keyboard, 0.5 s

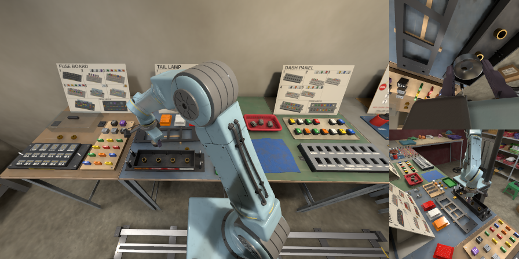R -195 510 390, 0 100 0, 67 0 -74, 46. Base. Camera 616, 0 76 66, 100 0 0

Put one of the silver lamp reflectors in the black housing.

> a46 f18 s41 e4 x8
